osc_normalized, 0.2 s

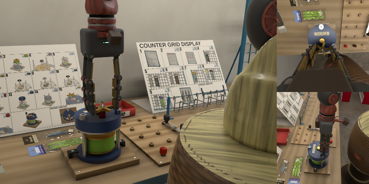R 404 -98 168, 0 0 -100, -64 -77 0, 52. Camera 84 472 385, 36 -89 -28, -93 -38 2

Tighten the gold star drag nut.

[0.001, 0.010, 0.000, 0.005, 0.003, -0.640, 0.37]
